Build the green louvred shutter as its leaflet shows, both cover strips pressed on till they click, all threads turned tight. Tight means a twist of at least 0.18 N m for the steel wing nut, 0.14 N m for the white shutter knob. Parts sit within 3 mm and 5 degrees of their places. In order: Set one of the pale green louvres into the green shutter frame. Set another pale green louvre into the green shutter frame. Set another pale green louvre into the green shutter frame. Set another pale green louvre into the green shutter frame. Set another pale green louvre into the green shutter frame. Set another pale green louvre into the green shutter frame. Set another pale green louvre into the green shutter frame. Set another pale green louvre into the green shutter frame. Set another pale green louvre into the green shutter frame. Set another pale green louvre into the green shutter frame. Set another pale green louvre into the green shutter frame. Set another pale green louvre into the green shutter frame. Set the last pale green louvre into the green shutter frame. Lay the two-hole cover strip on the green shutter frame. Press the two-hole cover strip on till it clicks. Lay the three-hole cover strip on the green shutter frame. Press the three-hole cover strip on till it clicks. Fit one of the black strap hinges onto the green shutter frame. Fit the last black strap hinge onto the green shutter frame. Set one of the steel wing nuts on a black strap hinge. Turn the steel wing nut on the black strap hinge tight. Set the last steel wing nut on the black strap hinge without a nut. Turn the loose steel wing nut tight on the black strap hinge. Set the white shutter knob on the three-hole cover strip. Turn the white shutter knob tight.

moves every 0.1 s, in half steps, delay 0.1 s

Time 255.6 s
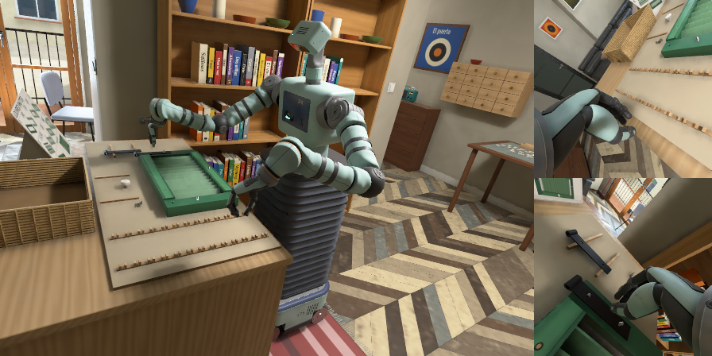C524 R391617589500600499449501586006t513530604i517549605m503549605e461596612 L503604435501600500598499519012t512473604i520449605m506448605e591583461

hold
hold
hold
R501516503
R502530501
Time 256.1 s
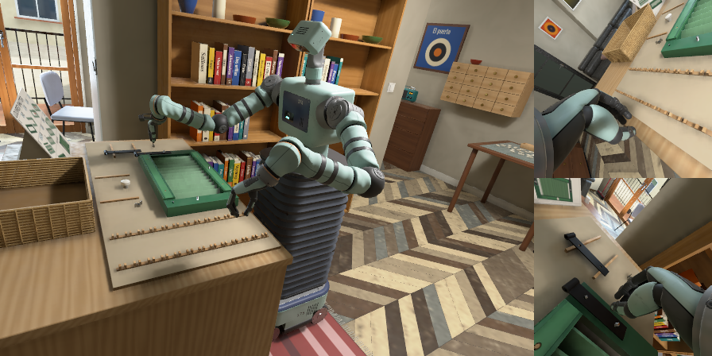C524 R391616589500600500449500586005t513531605i517549605m503549605e461596612 L502604435501600500598499519012t512473604i520449605m506448605e591583461

R501532503
R501526503
R501514503500500500500
hold
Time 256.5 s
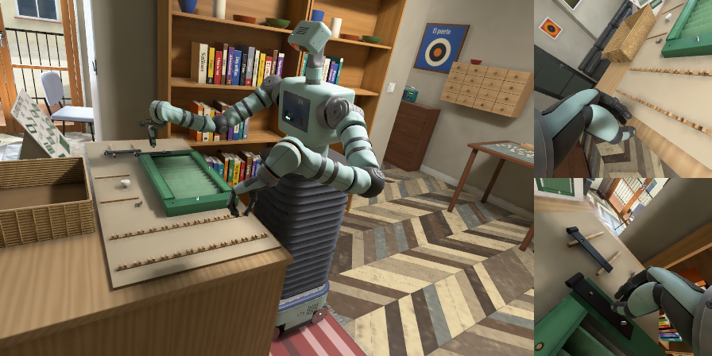C524 R391623588500600500449500586005t513531605i517549605m503549605e462597613 L502604435501600500598499519012t512473604i520449605m506448605e591583462

hold
hold
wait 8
R499514502
R499524502499498502500
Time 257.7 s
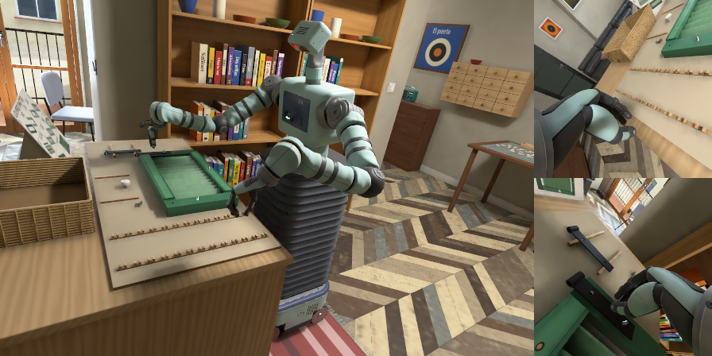C524 R391624588500600500449500586005t513531605i517549605m503549605e461597614 L503604435501600500598499519012t512473604i520449605m506448605e591583462

R499524502
R501520503
R501516503
R502510501
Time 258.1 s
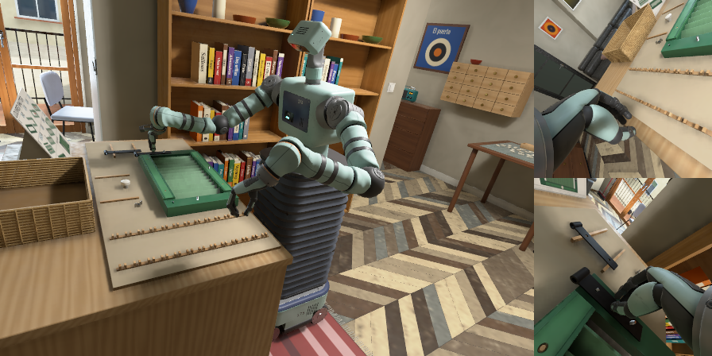C524 R391628588500600500448500585005t513531605i517549605m503549605e462598615 L502604435501600500598499519012t512473604i520449605m506448605e591583462

R502506501
R502504501
R501504503
R500504504
R500504504
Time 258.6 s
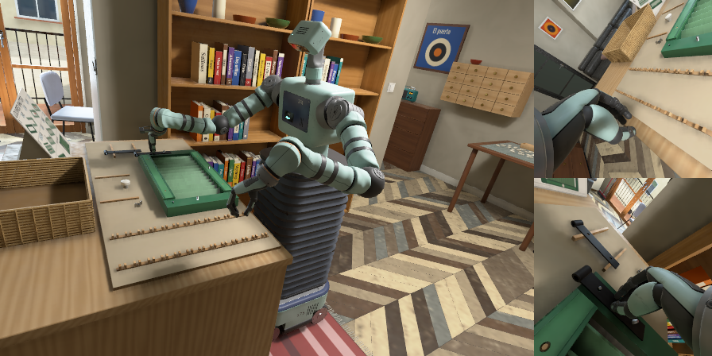C524 R391629588499600500448500585006t513531605i517549605m503549605e462598615 L503604435501600500598499519012t512473604i520449605m506448605e591583462

R502506501t500500499
hold
Rt499499499
R499504504
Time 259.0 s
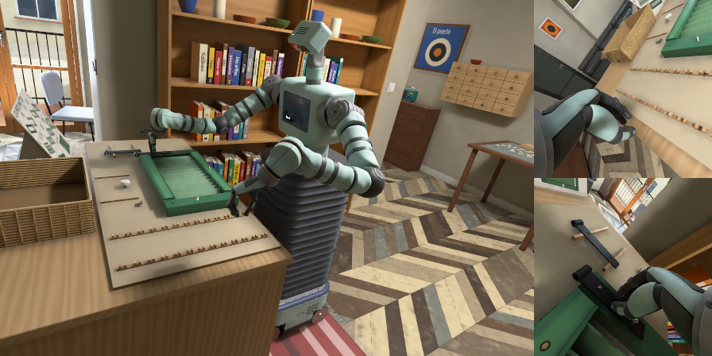C524 R391629588499600500448500585005t514531604i517549605m503549605e462598615 L503604435501600500598499519012t512473604i520449605m506448605e591583461

Rt498498501i501500501
R501496503i501499501m500500501
R501484503t499500502
R501468503t501501501i500499500
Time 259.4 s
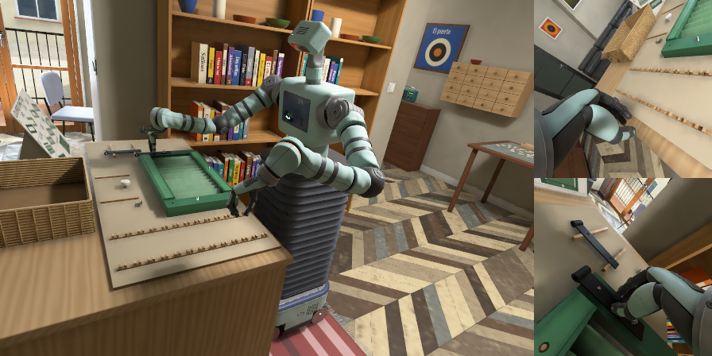C524 R391627588500600500448500585007t512529605i518548606m503549606e462598615 L502604435501600500598499519012t512473604i520449605m506448605e591583461

R501456503t502501500i499501500
R501454503
R501458503m500500499
R502476501
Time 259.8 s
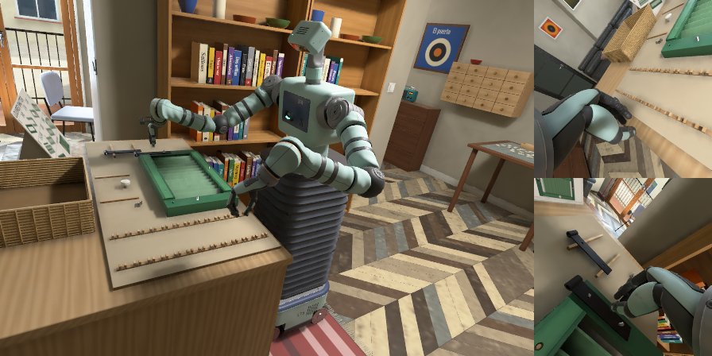C524 R391617588500600500448500585006t514530605i517549606m503549606e462596612 L503604435501600500598499519012t512473604i520449605m506448605e591583461

hold
hold
R500502504
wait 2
B500497503
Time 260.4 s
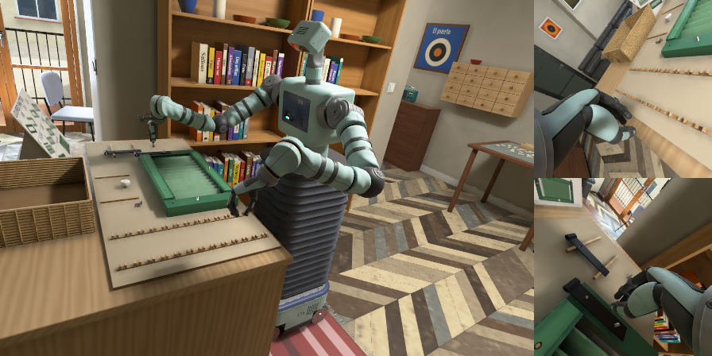C524 R391616588500600500448500585006t514530605i517549606m503549605e462596611 L502604435501600500598499519012t512473604i520449605m506448605e591583462

B499489513
B497478528
B497467541
B497457552
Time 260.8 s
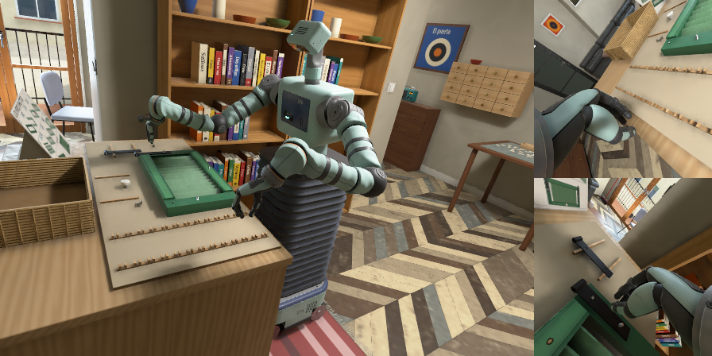C524 R389616583499600500443499582006t514530605i517549606m503549605e456596612 L509605437500600501597499525012t512473604i520449605m506448605e597582472

B496450561
B496445567
B497442570
B497442570
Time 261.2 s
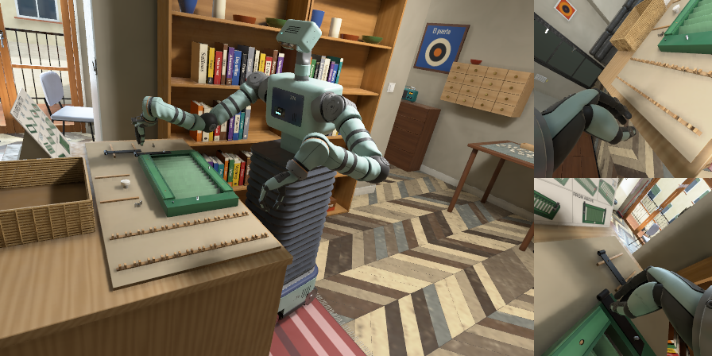C524 R381616571500600500428500570006t514530605i517549606m503549605e442596610 L528604451500600500590500543012t512473604i520449605m506448605e608583503

B497445567
B497451561
B497458552
B497467540
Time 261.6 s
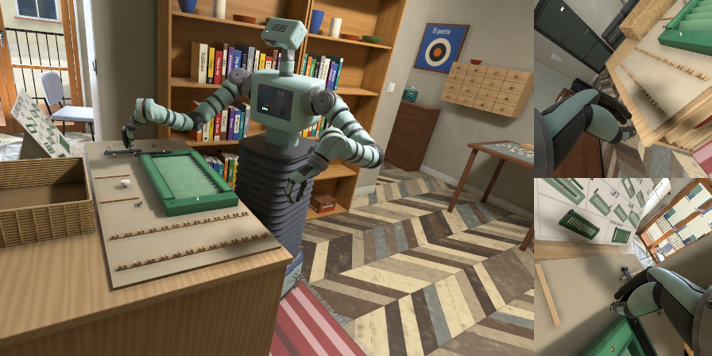C524 R376617556500600500416500554006t514530605i517549606m503549605e429596606 L543604467501600500580499560012t512473604i520449605m506448605e612583532

B498479526
B499490512
hold
hold
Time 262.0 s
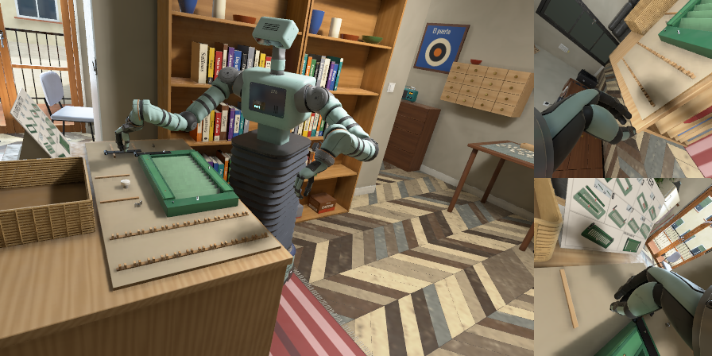C524 R375617550500600500412500548006t514530605i517549606m503549605e425596605 L548604473501600500576499566012t512473604i520449605m506448605e612583540

hold
hold
hold
R493502514500484500500t499496499i503504499m502504500
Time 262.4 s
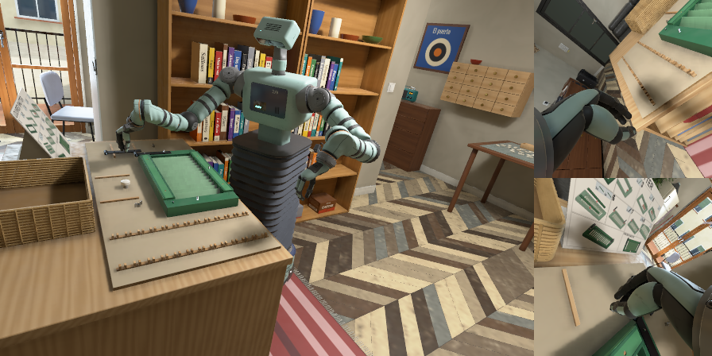C524 R376616550500600500412500548006t514530605i517549606m503549605e426596605 L549604473500600500576500565012t512473604i520449605m506448605e612583540

R488502523500466500500t499490499i503509499m502509500
R486502530500456500500t499485500i502514500m502514501
R483502535500450500500t499487500i501512500m501512500
R481502537499448498500t500492500e447502583
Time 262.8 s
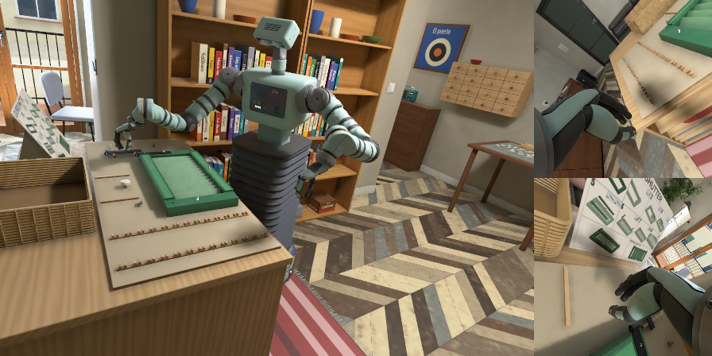C524 R373616555499600500403499523027t513519605i520560605m505560605e418601619 L549604473500600500576499565012t512473604i520449605m506448605e612583540

R481502537499448498500i500503500m500503500e447492586
R481502537499446498500e451486585
R483502535499446498500
R483502535500446500500
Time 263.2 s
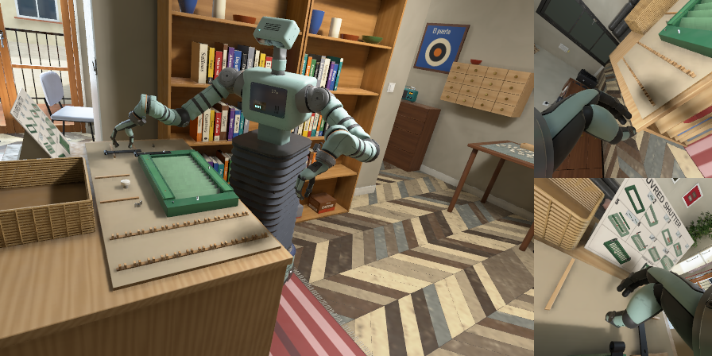C524 R369616563499600500402499482037t513514604i520564605m506565605e408599639 L548604473500600500576499565012t512473604i520449605m506448605e612583540

R483502535499448498500
R483502535499448498500
R480502535499446498500
R480502535499446498500
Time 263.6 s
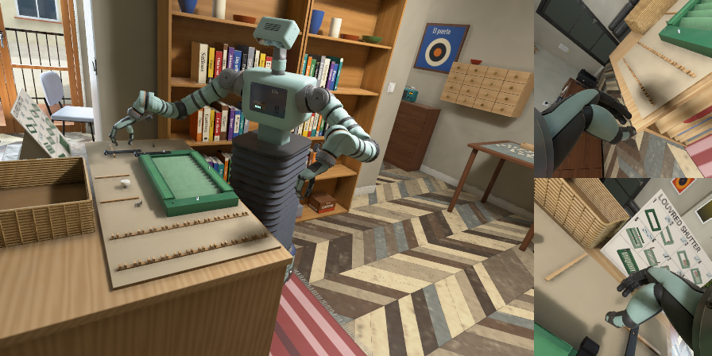C524 R366617570499600500417499444038t513514604i520565605m506565605e403595655 L548604473500600500576500565012t512473604i520449605m506448605e612583540

R481502537499448498500
R481502537499448498500
R483500535498448501500
R481500534498448501500
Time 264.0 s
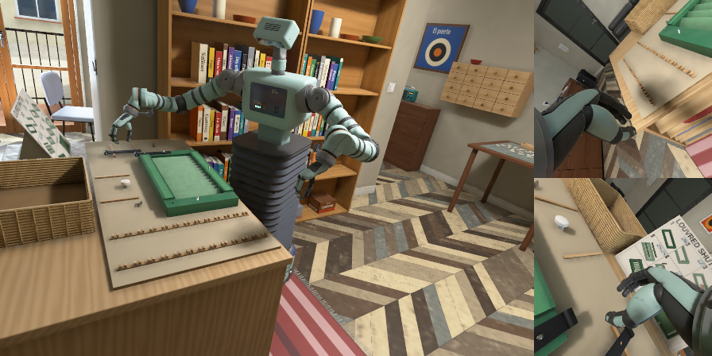C524 R362617578500600500447500415038t513514604i520565605m506565605e401590665 L548604473500600500576499565012t512473604i520449605m506448605e612583540

R481500534500448500500
R484502534500446500500
R484502534500446500500
R483502535500448500500e491490486
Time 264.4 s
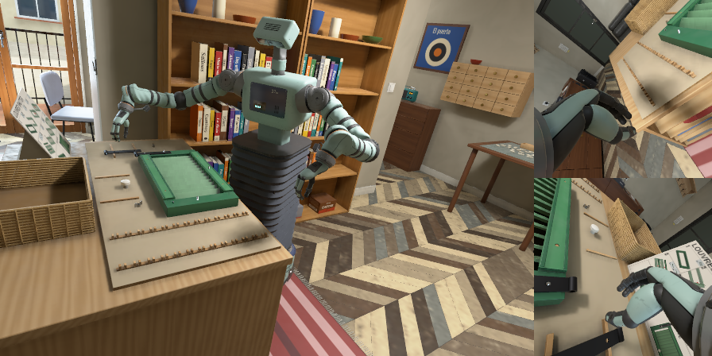C524 R358617585500600499485499401038t513514604i520565605m506565605e400587667 L548604473501600500576499565012t512473604i520449605m506448605e612583540

R483502535500446500500
R484504534500446500500
R486508533501448502500
R486524533501450502500
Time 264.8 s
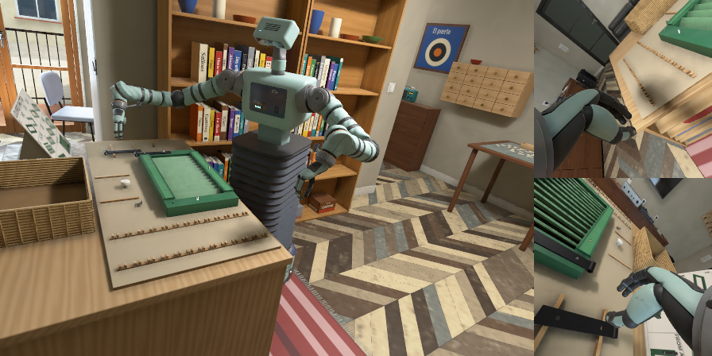C524 R354617593500600498526498403038t513514604i520565605m506565605e398585663 L548604473501600500576499565012t512473604i520449605m506448605e612583540

R486542530501456502500
R491546518501472502500
R498540507501488502500
R503524503
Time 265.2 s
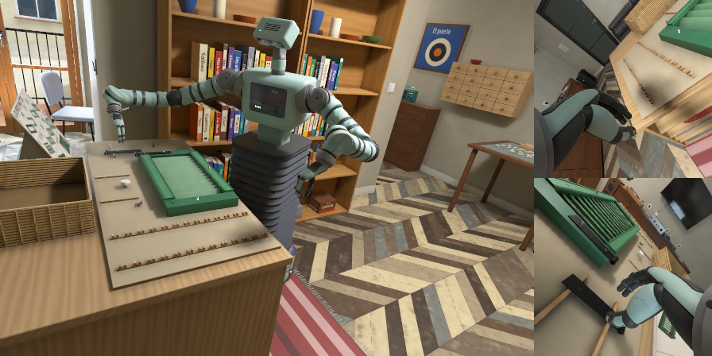C524 R351626597500600498551499414038t513514604i520565605m506565605e397585656 L548604473501600500576499565012t512473604i520449605m506448605e612583540

hold
hold
hold
hold
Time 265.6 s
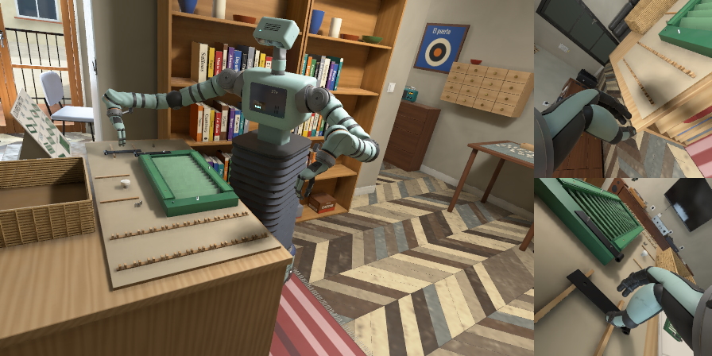C524 R351628598500600499552499414038t513514604i520565605m506565605e397585656 L548604473501600500576499565012t512473604i520449605m506448605e612583540

hold
hold
R502502499
hold
R501500502
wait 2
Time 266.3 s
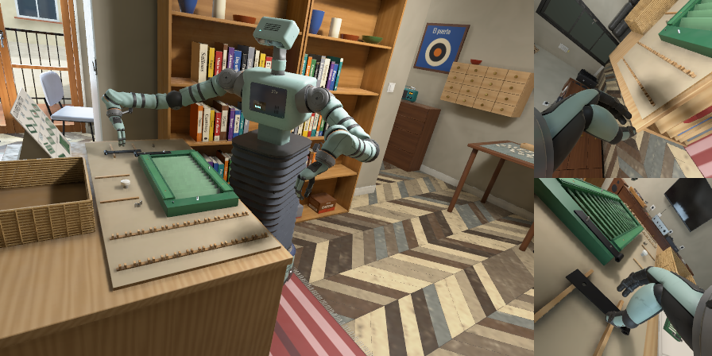C524 R351628597500600499552499414038t513514604i520565605m506565605e397585656 L548604473501600500576499565012t512473604i520449605m506448605e612583540

R507516499502500499500
R513530497
R510534497
R507534499
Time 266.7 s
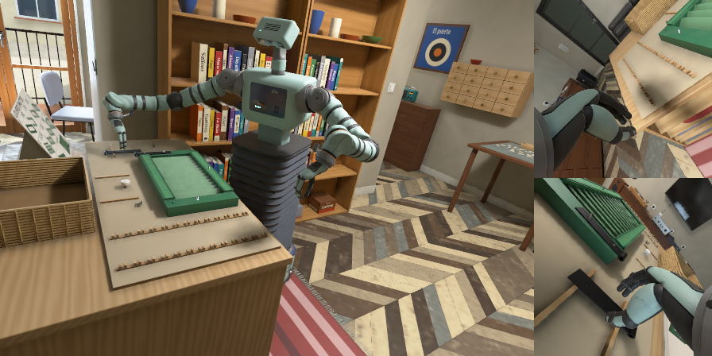C524 R353633597500600500552500414038t513514604i520565605m506565605e399587655 L548604473501600500576499565012t512473604i520449605m506448605e612583540

R506530501
R501522502
R501514502
hold
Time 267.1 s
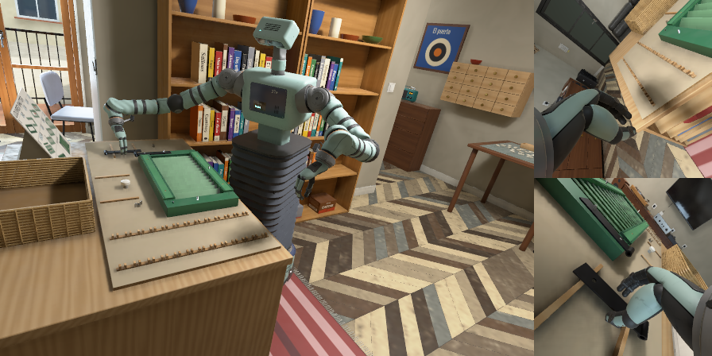C524 R353638597500600500552500414038t513514604i520565605m506565605e399589654 L548604473501600500576499565012t512473604i520449605m506448605e612583540

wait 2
Rt500506500i500495500m500495500
hold
Ri500495500m500495500
Rt500504500i500495500m500495500
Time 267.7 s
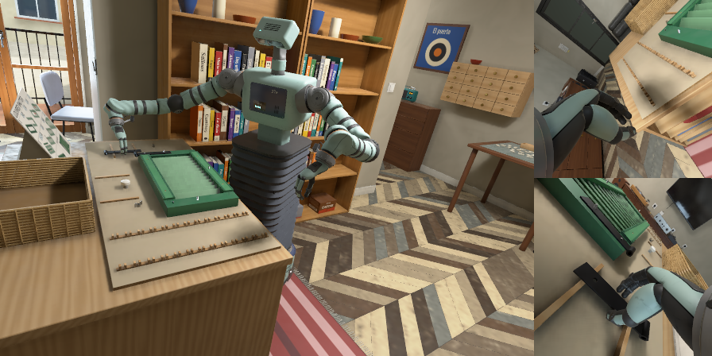C524 R353638597500600500552500414029t513519604i520560605m506560605e400589654 L548604473501600500576499565012t512473604i520449605m506448605e612583540

Rt500501500i500495500m500495500
Rt500499500i500495500m500495500
Ri500499500
Rt500508498i499498499m500497498
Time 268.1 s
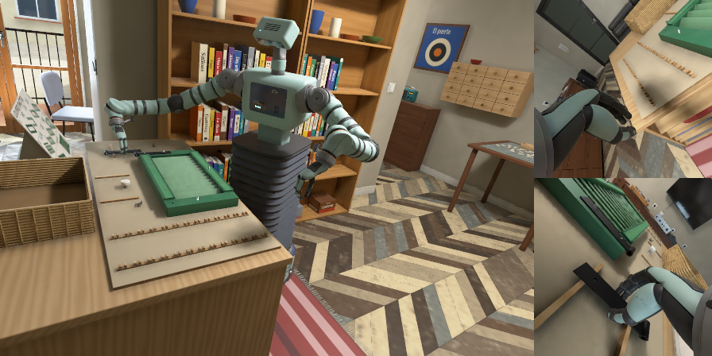C524 R353638597500600500552500414024t513518605i520556605m506555606e400589654 L548604473501600500576499565012t512473604i520449605m506448605e612583540

Rt501517496i499495498m499495497
Rt502521494i499492498m499493497
Ri499491498
Rm500491497
Ri499490497
hold
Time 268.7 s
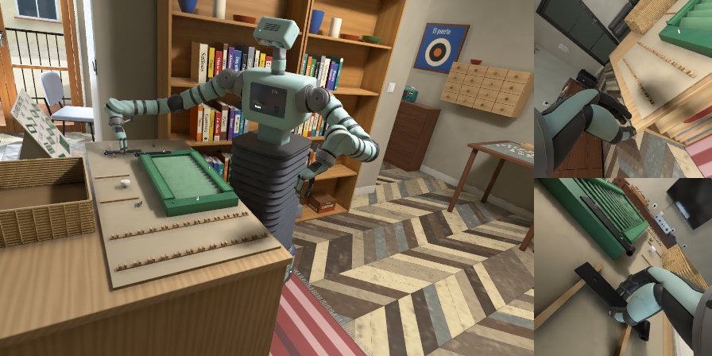C524 R353638597500600500552500414021t513522604i520555605m505555605e400589654 L548604473501600500576499565012t512473604i520449605m506448605e612583540

hold
R501478502
R501454502
R500436503
R501426502
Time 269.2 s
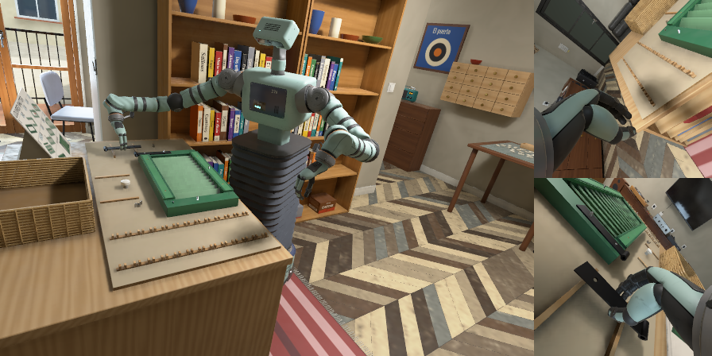C524 R353629597500600500552500414021t513522604i520555605m506555605e398586657 L548604473501600500576499565012t512473604i520449605m506448605e612583540

R501436502
R501458502
R501480502499500498500
R501494502
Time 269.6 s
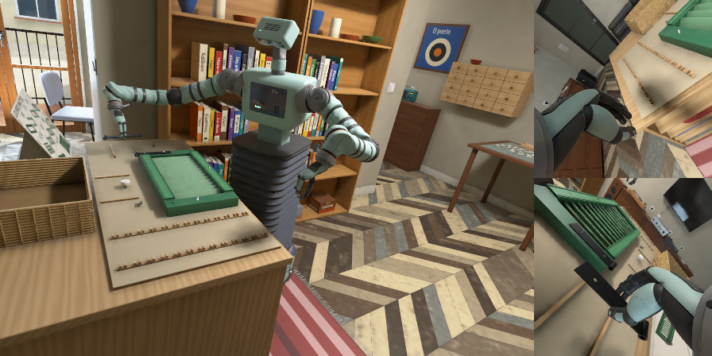C524 R353619597500600500552500414021t513522604i520555605m506555605e396582659 L548604473501600500576499565012t512473604i520449605m506448605e612583540

hold
hold
B502504500
B508515501
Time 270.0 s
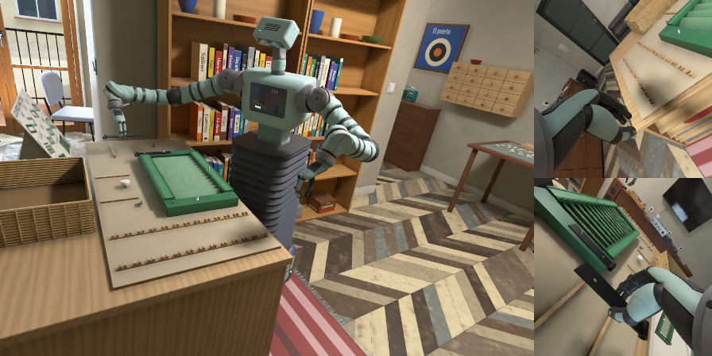C524 R353619597501600499552499414021t513522604i520555605m506555605e397582658 L548604473501600500576499565012t512473604i520449605m506448605e613583539

B515527501
B520534501
B519533501
B514524500
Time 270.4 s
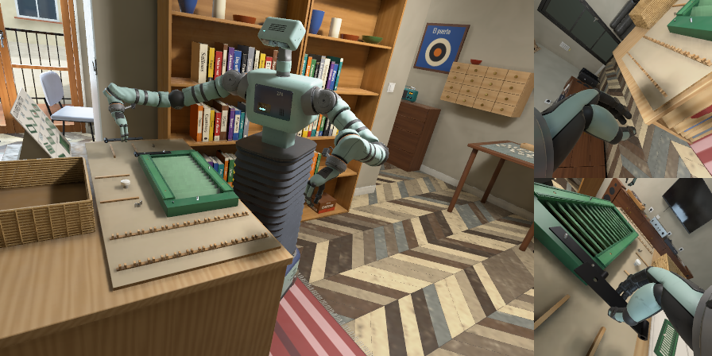C524 R362618581500600500552500415021t513522604i520555605m506555605e404582644 L558605458500600501575499566012t512473604i520449605m506448605e621583526

hold
hold
hold
hold
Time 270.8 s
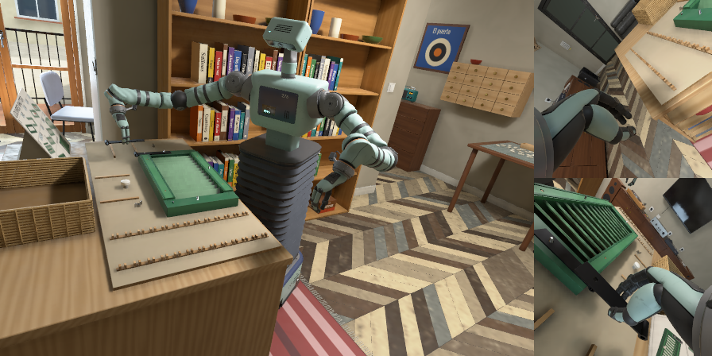C524 R363619582501600499552499414021t513522604i520555605m506555605e406582643 L558603458501600500575500566012t512473604i520449605m506448605e623582524

R507498489
hold
hold
hold
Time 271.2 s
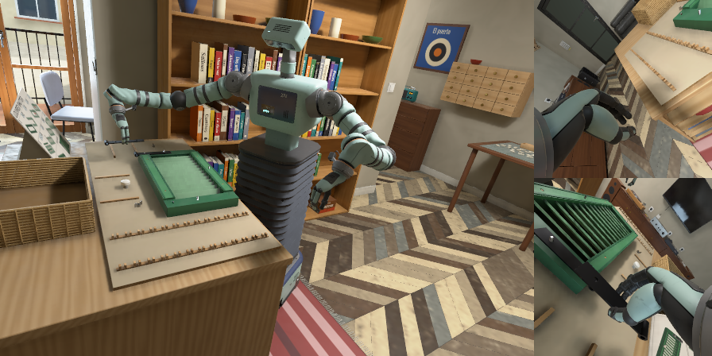C524 R363619579500600500552500415021t513522604i520555605m506555605e406582642 L559605456500600501575499566012t512473604i520449605m506448605e622583524

hold
hold
R519500482
R539500460
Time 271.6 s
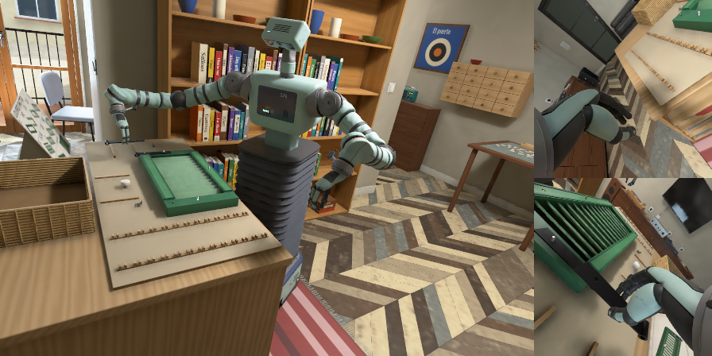C524 R364619579501600499552499415021t513522604i520555605m506555605e406583642 L558604457501600500575499566012t512473604i520449605m506448605e622583524

R558498441
R573498429
R583498421
R584498417
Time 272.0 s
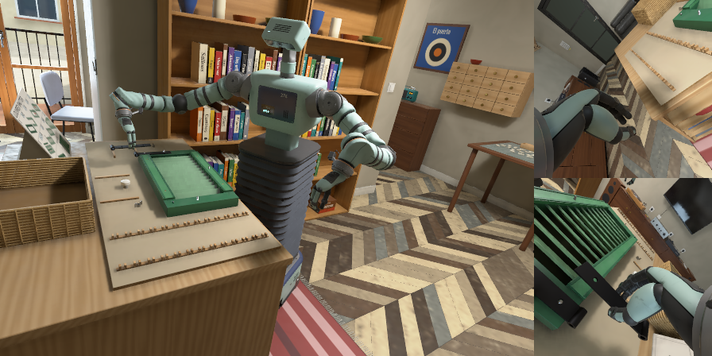C524 R379618563500600500552500414021t513522604i520555605m506555605e408587639 L558604457501600500575499566012t512473604i520449605m506448605e622583524

R585498414
R586498413e512518443
R588498411e517518436
R586500413e516512432
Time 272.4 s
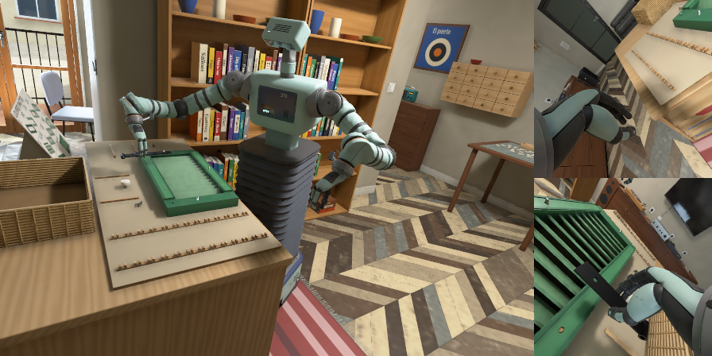C524 R398618543500600500552500414021t513522604i520555605m506555605e411591627 L558604457501600500575499566012t512473604i520449605m506448605e622583524

R586500413e519508429
R585498414e523506424
R585496414e528502422
R585498414
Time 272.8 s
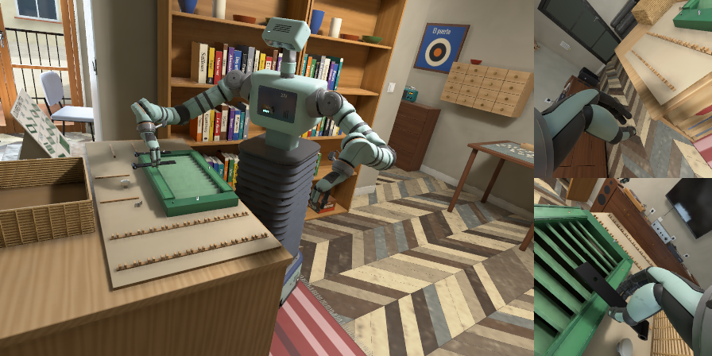C524 R417618523501600500552500415021t513522604i520555605m506555605e416593611 L559604457501600500575499566012t512473604i520449605m506448605e622583524

R585498414
R587500414
R585500414498502501500
R583500415
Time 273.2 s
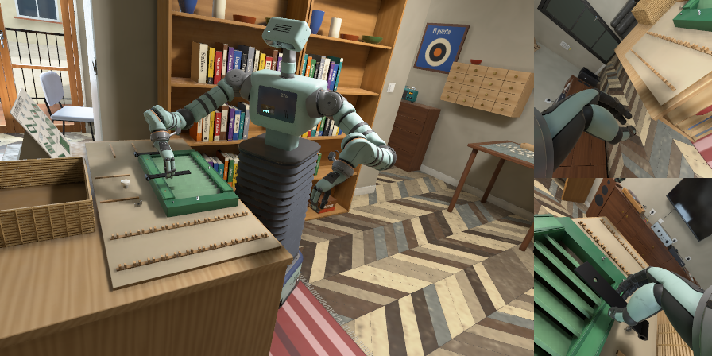C524 R436618503500600500552500414021t513522604i520555605m506555605e426591593 L559604457501600500575499566012t512473604i520449605m506448605e622583524

R575508425
R563518438498500501500
R537528464
R514534488
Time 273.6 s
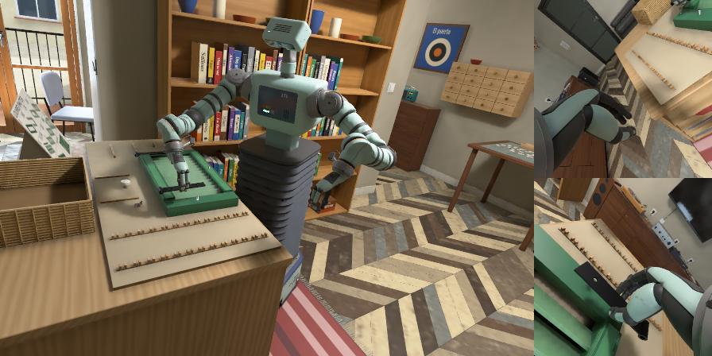C524 R450621489500600500552500414021t513522604i520555605m506555605e437588581 L559604456500600500575499566012t512473604i520449605m506448605e623583524

R502524499
R500508503
hold
hold
